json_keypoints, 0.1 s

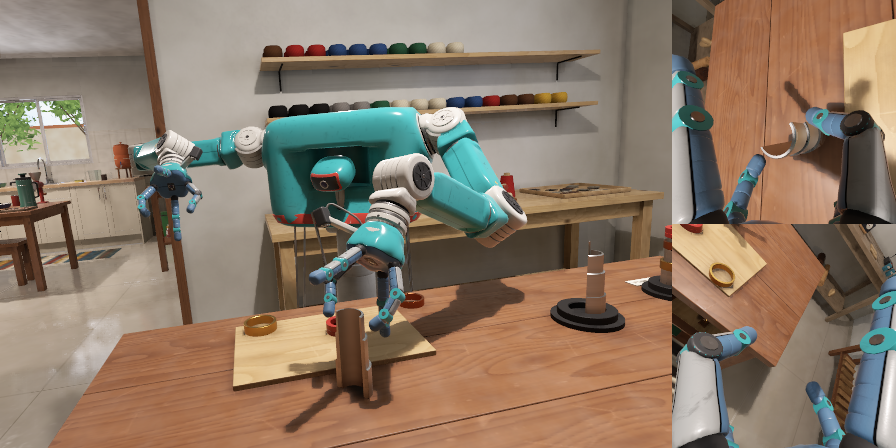R 460 -245 216, 70 41 -58, 51 -86 1, 69, tips 0 -42 123, 96 0 109, 0 41 123, -94 0 111. L 657 202 105, 62 -23 -75, -33 -94 1, 58, tips 0 36 123, 93 0 111, 0 -36 124, -93 0 111. Base. Camera 1135 362 319, -92 -34 -18, -33 94 -7
{"right": {"points": [376.3, -294.4, 285.8, 437.2, -206.7, 215.1, 483.2, -283.4, 216.1], "thumb": [0.0, -41.6, 123.0], "index": [95.9, 0.0, 108.9], "middle": [0.0, 41.2, 123.1], "ring": [-93.7, 0.0, 110.8]}, "left": {"points": [582.6, 229.1, 195.5, 644.1, 165.1, 105.8, 670.0, 238.8, 105.0], "thumb": [0.0, 35.7, 123.0], "index": [93.1, 0.0, 111.3], "middle": [0.0, -35.8, 123.5], "ring": [-93.1, 0.0, 111.3]}, "base": [0.0, 0.0, 0.000]}

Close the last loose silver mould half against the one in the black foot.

{"right": {"points": [376.2, -294.4, 285.8, 437.1, -206.6, 215.2, 483.1, -283.3, 216.2], "thumb": [0.0, -41.1, 122.9], "index": [96.1, 0.0, 108.8], "middle": [0.0, 41.3, 122.9], "ring": [-96.7, 0.0, 107.8]}, "left": {"points": [586.0, 226.9, 188.2, 647.7, 162.8, 98.7, 673.7, 236.6, 98.0], "thumb": [0.0, 35.3, 123.5], "index": [96.1, 0.0, 108.4], "middle": [0.0, -36.2, 123.6], "ring": [-96.1, 0.0, 108.4]}, "base": [-0.1, 0.0, 0.000]}
